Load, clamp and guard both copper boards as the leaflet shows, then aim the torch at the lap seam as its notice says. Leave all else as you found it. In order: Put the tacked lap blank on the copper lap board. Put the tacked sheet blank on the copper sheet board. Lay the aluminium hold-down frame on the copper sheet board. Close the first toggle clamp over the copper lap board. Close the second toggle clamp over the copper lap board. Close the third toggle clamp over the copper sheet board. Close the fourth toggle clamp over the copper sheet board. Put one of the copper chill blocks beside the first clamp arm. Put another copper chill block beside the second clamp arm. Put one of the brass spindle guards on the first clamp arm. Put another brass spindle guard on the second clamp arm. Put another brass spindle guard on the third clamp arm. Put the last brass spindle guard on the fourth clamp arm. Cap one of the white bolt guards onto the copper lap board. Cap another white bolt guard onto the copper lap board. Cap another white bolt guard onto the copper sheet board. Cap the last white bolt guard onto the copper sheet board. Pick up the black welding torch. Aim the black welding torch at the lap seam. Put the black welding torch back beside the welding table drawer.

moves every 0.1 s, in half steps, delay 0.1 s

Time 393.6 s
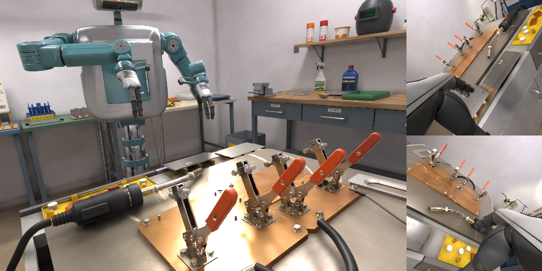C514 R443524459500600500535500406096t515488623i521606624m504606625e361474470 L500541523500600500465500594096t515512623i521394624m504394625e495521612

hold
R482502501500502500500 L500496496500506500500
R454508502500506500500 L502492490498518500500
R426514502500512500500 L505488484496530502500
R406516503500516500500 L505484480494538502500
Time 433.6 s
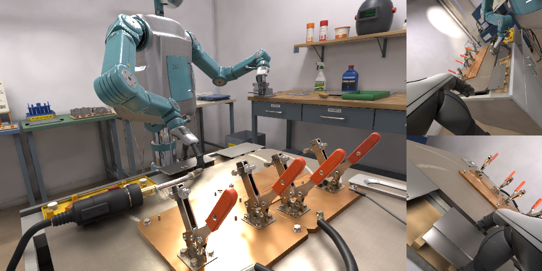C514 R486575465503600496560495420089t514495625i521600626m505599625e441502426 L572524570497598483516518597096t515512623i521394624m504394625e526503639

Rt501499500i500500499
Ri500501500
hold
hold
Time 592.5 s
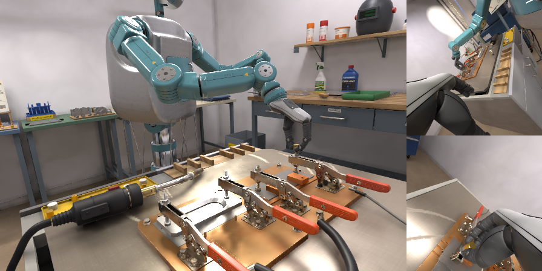C514 R563551421500600500560500420007t515535624i524557626m506555625e474503441 L572525571497598483516518597096t515512623i521394624m504394625e527500643

hold
hold
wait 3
R498500498
R498498496
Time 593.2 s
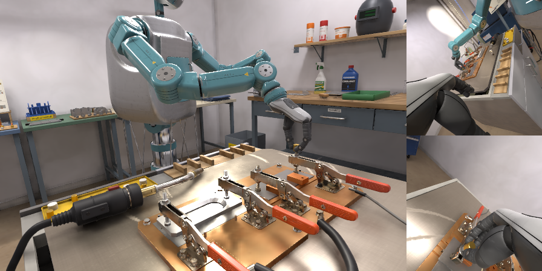C514 R563550421500600500560500420007t515535624i524557626m506555625e475503441 L572525570497598483516518597096t515512623i521394624m504394625e527500643

R500498496
R502498496
hold
R500500500t499508498i499495498
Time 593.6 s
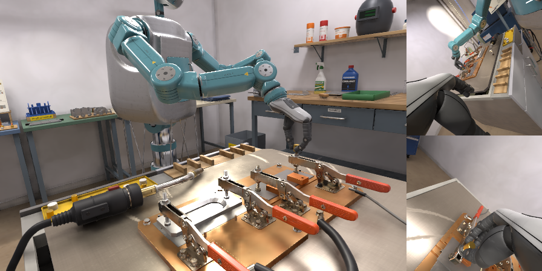C514 R563550420500600500560500420007t515535624i524557626m506555625e474503440 L572525570497598483516518597096t515512623i521394624m504394625e527500643

R500502500
R500504500
R500504500
R500504500
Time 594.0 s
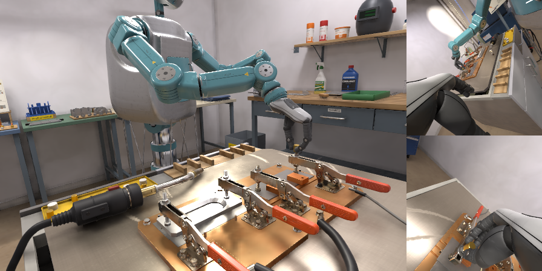C514 R563550420500600500560500420007t515534624i524557625m506555625e475503441 L572525570497598483516518597096t515512623i521394624m504394625e527500643

R500504500
hold
R500502500
R500504500
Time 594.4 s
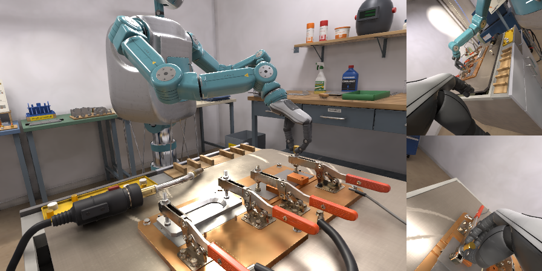C514 R563551420500600500560500420007t515534624i524557625m506555625e474503441 L572525570497598483516518597096t515512623i521394624m504394625e527500643

hold
R500504500t501509497
hold
R498504500
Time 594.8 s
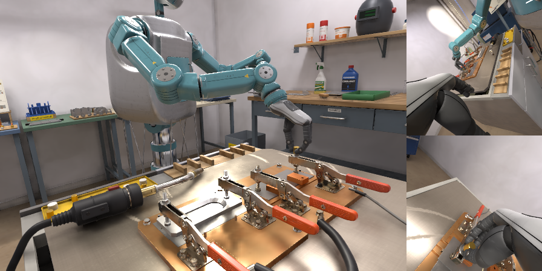C514 R563552420500600500560500420007t515534624i524557625m506555625e475503441 L572525570497598483516518597096t515512623i521394624m504394625e527500643

hold
R500504500
hold
R500500500
hold
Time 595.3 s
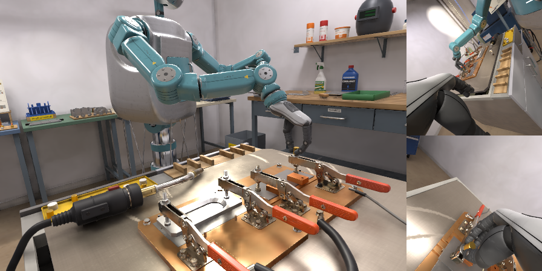C514 R563552420500600500560500420006t515535624i524557625m506555625e474504441 L572525570497598483516518597096t515512623i521394624m504394625e527500643

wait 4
Rt501508498m500497499
Rt500504499i500498499m500499499
Rt500499500i500501500m500500499
Rm500501500
Rt500498500i500502500m500502500
Rt500498500i500502500m500502500
Rt500497500i500503500m500503500
Rt500496500i500506500m500508500
hold
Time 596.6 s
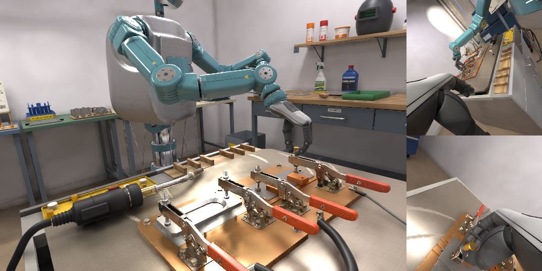C514 R563552420500600500560500420013t515531624i524560625m506558625e474504441 L572525570497598483516518597096t515512623i521394624m504394625e527500643

hold
hold
R498480500
R494450500
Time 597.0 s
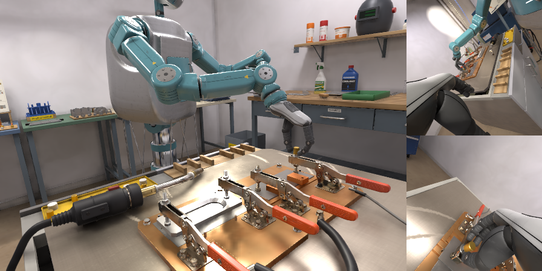C514 R563552420500600500560500420022t515528624i524565625m506565625e474504441 L572525570497598483516518597096t515512623i521394624m504394625e527500643

R468448494500498500500
R428470489500496502500m501500500
R399492483500494502500
R391500483
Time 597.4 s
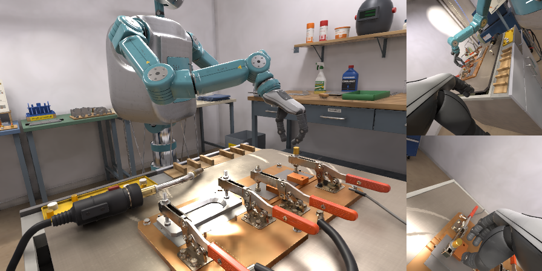C514 R556544419500600500561500421022t515528624i524565625m506566625e467503435 L572525570497598483516518597096t515512623i521394624m504394625e527500643

R389502485500496500500
R389502485500494502500e388482459
R389504483e388466461
R391504483502496502500
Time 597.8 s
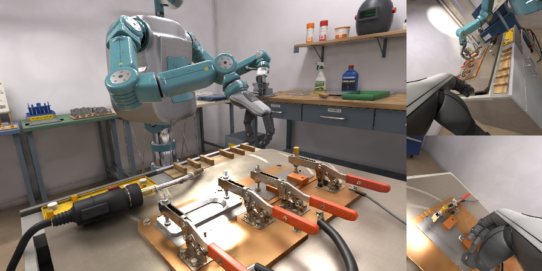C514 R532544415500600499564499423022t515528624i524565625m507566625e443503426 L572525570497598483516518597096t515512623i521394624m504394625e527500643

R389504483502494500500
R389502483
R391504483500496502500
R393504483500496502500
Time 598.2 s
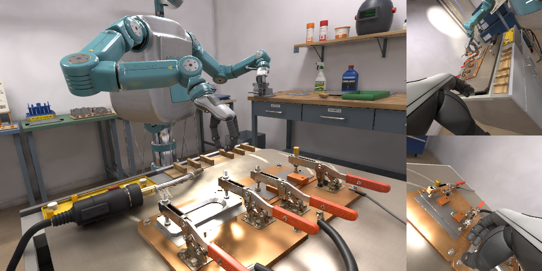C514 R509544412501600500567499426022t515528624i524565625m507566625e419490420 L572525570497598483516518597096t515512623i521394624m504394625e526500643

R395506485500494500500
R399508487502494500500e509306486
R397512487502494502500
R393512481
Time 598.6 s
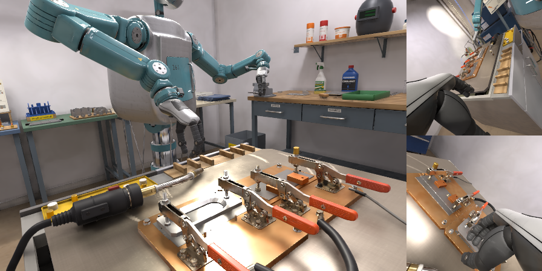C514 R486546409501600499570499429022t515528624i524565625m507566625e411454415 L572525570497598483516518597096t515512623i521394624m504394625e526500643

R389512483502496502500
R389514483
R391514483500496500500
R391514483500496500500
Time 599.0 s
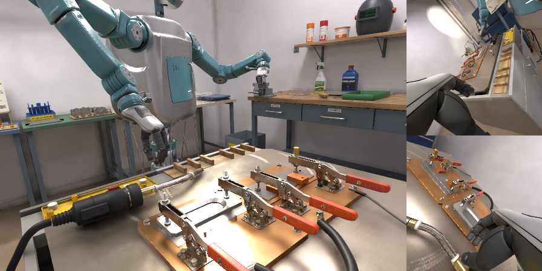C514 R463548405500600500572500431022t515528624i524565625m507566625e408438419 L572525570497598483516518597096t515512623i521394624m504394625e527500643

R391518485500496502500
R391520485500496502500e459500522
R404520487500496502500
R426518490500496502500
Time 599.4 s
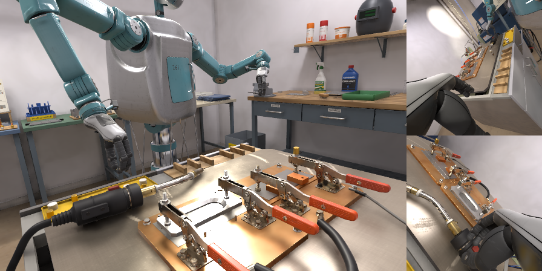C514 R440552401500600499574499433022t515528624i524565625m507566625e398437424 L572525570497598483516518597096t515512623i521394624m504394625e527500643

R444516491
R452514492500498500500e477512511
R456510492500496500500e453520528
R464504490e425528550
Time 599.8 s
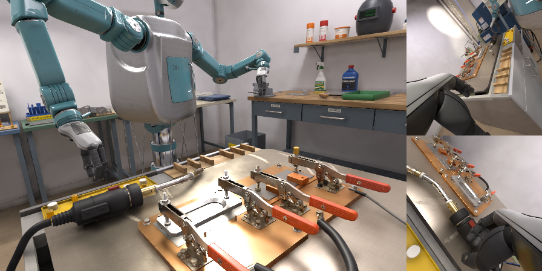C514 R426555399500600499576500435022t515528624i524565625m507566625e393439427 L572525570497598483516518597096t515512623i521394624m504394625e527500643

R472506495e415544566
R472506491498502504500e410560582
R475504489e415582598
R486510503502498498500
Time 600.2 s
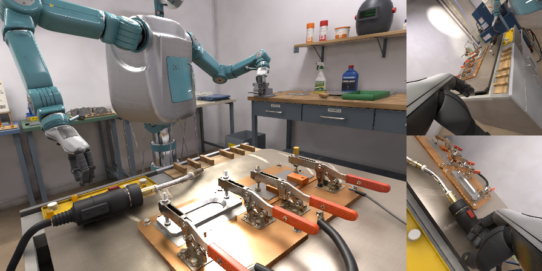C514 R419557397498600498576500435022t515528624i524565625m507566625e375448441 L572525570497598483516518597096t515512623i521394624m504394625e526500643

R490512510
R488510503
R482506497500498498500
R480506495
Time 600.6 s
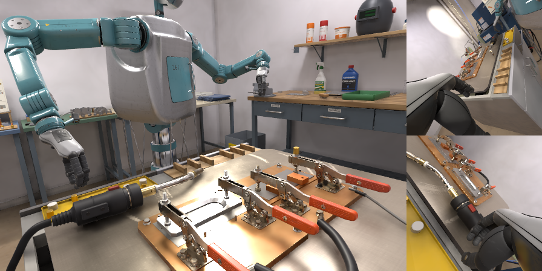C514 R415559398499600499577500436022t515528624i524565625m507566625e365462455 L572525570497598483516518597096t515512623i521394624m504394625e526500643

R472508495
R444524489500498502500e497538524
R421538486500496502500e499548528
R424540488500496500500e503548522
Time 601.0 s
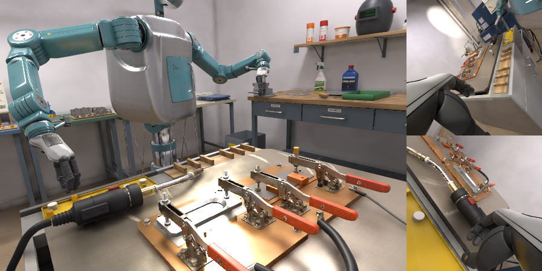C514 R408562397499600499578500437022t515528624i524565625m507566625e364470462 L572525570497598483516518597096t515512623i521394624m504394625e526500643

R444532493e506534506
R470518497500498500500e504512498
Re502504494
hold
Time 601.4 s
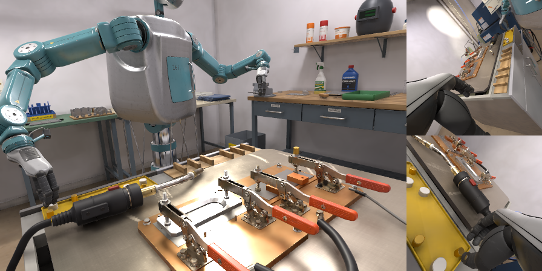C514 R396568395500600500579500439022t515528624i524565625m507566625e364478464 L572525570497598483516518597096t515512623i521394624m504394625e527500643

hold
R502520500
R506538500
R506538500
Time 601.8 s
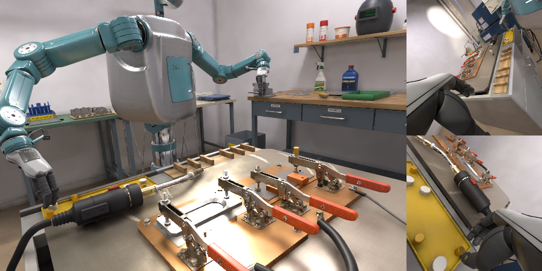C514 R396570395500600500579500439022t515528624i524565625m507566625e365479464 L572525570497598483516518597096t515512623i521394624m504394625e527500643

R502528500
R500516502
R500506500
hold
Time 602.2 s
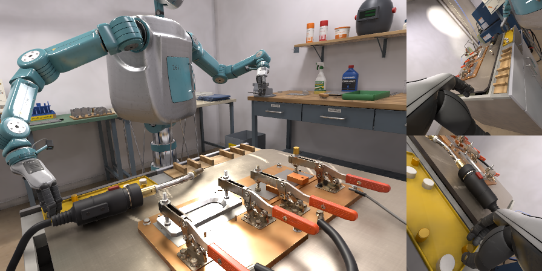C514 R397576395500600500579500439022t515528624i524565625m507566625e367484463 L572525570497598483516518597096t515512623i521394624m504394625e527500643

R500500500
Rt500502500i500498500m500498500
Rt500505500i500496500m500496500
Ri500495500m500496500
Rt500504500i500495500m500496500
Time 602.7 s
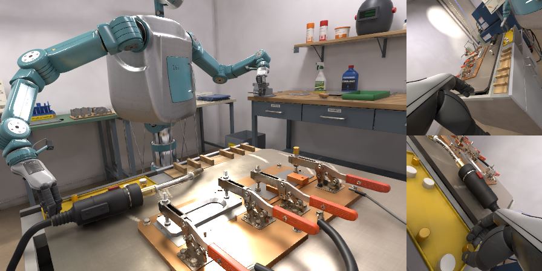C514 R397576395500600500579500439017t515531624i524563625m507563625e367484463 L572525570497598483516518597096t515512623i521394624m504394625e527500643

Rt500504500i500495500m500496500
Rt500504500i500495500m500495500
Rt500499500i500499500m500495500
Rt501503499i499499499m499500499
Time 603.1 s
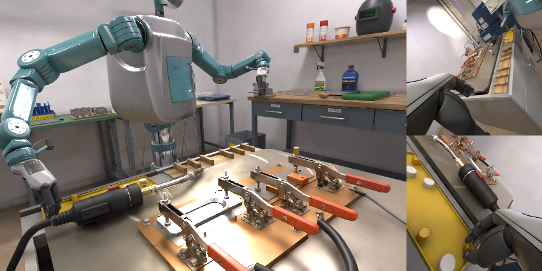C514 R397576395500600500579500439010t515533625i524558626m507558625e367484463 L572525570497598483516518597096t515512623i521394624m504394625e527500643

Rt501508498i499497499m499499499
hold
Rm500498499
Ri499496499m500497499
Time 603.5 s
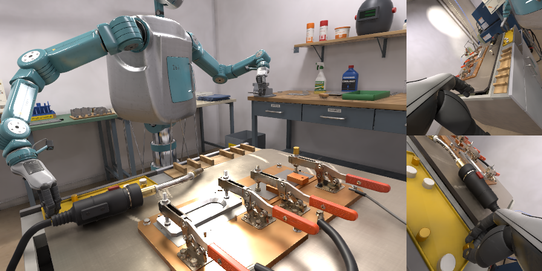C514 R397576395500600500579500439008t515535624i524558626m506559625e367484463 L572525570497598483516518597096t515512623i521394624m504394625e527500643

R500494500t500506498
R506468500
R516442499
R548436498500504500500i499496498
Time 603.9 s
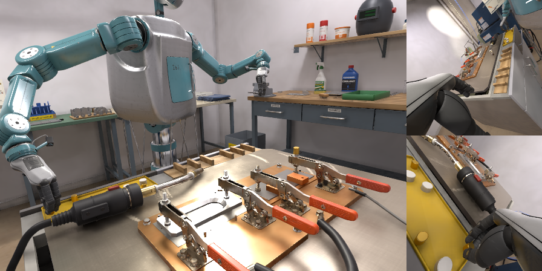C514 R397572395500600500579500439008t515535624i524558626m506559625e366482463 L572525570497598483516518597096t515512623i521394624m504394625e527500643

R580442500500506500500e500414456 Le500502500
R594448501500506500500t500507498m500497499e519404431
R596450501500504500500t500509497i499495498m500496498e540394414
R592456502500504500500i499495499
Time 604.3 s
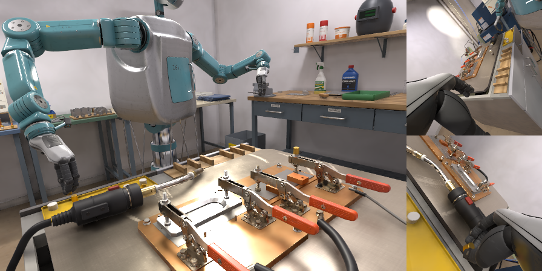C514 R414559395499600499577500436008t515535624i524557625m506558625e366463453 L572525570497598483516518597096t515512623i521394624m504394625e527500643

R586462502500504498500e578410410
R588468502500506498500t500508498e580434426
R596472503500506500500e581452436
R604476503500506502500
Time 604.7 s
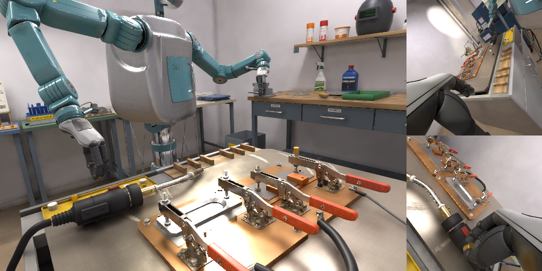C514 R434551395500600499574499433007t514535624i524557625m506558625e382443434 L572525570497598483516517597096t515512623i521394624m504394625e527500643

R608478503500506500500
R610480503500506500500
R610480501500506500500
R610480501500506500500
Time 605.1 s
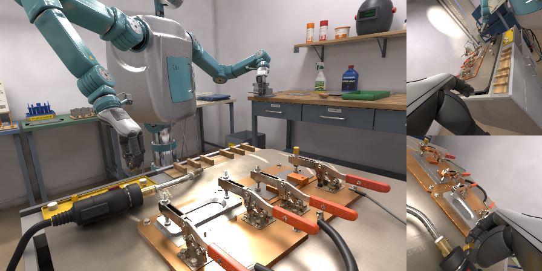C514 R457547396499600499571500430007t514535624i524557625m506558625e399438423 L572525570497598483516517597096t515512623i521394624m504394625e527500643

R612482501500506498500
R614486502500506498500
R614488500498506498500
R612492499498506498500
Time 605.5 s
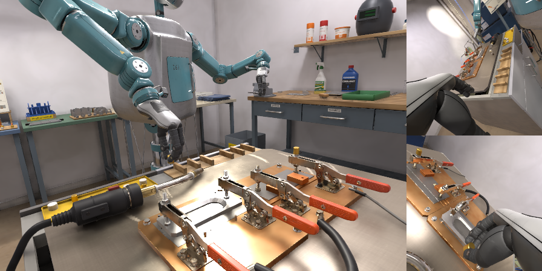C514 R481544396499600500568500427007t514535624i524557625m506558625e408445417 L572525570497598483516517597096t515512623i521394624m504394625e527500643

R610494499500506498500
R610496499500506500500
R612496501498506500500
R616496504498504498500
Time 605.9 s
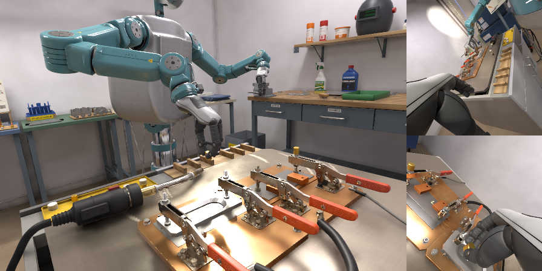C514 R504543396499600500564501423007t514535624i524557625m506558625e414478417 L572525570497598483516517597096t515512623i521394624m504394625e527500643

R614498504498504498500
R602498503498504500500
R578496502498504500500
R550498500
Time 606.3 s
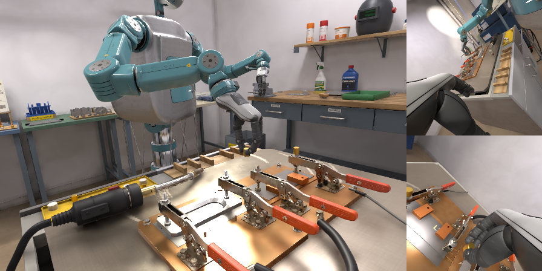C514 R527542397499600501562501421007t514535624i524557625m506558625e436497422 L572525570497598483516517597096t515512623i521394624m504394625e527500643

R522498499
hold
R500500498
hold
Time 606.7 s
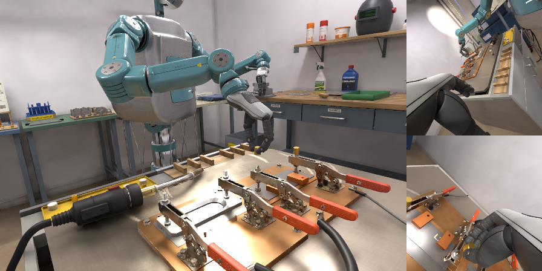C514 R531542397499600500561500421007t514535624i524557625m506558625e443499423 L572525570497598483516518597096t515512623i521394624m504394625e527500643

hold
R498516502
R498530502
R500532502
R500522502
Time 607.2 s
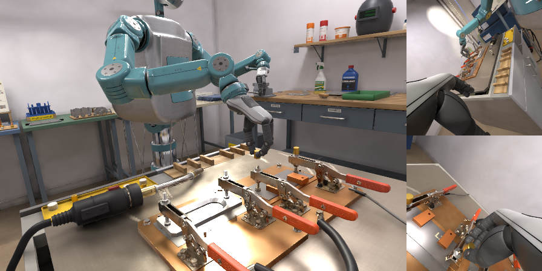C514 R531545397499600500561500421007t514535624i524557625m506558625e443500424 L572525570497598483516518597096t515512623i521394624m504394625e526500643

R500512502e500498498
R500504500
hold
hold
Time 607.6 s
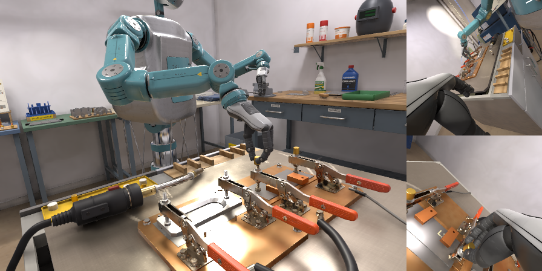C514 R531549398499600500561500421007t514535624i524557625m506558625e443500424 L572525570497598483516518597096t515512623i521394624m504394625e526500643

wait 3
R502502500
R502504500
R500506500
R500506500
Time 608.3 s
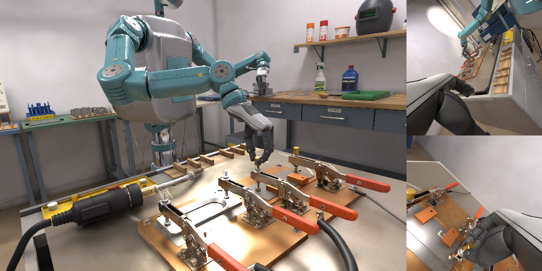C514 R531549398500600500561500421007t514535624i524557625m506558625e443500424 L572525570497598483516518597096t515512623i521394624m504394625e527500643

R500506500
R500506500
R500506500
R500506500
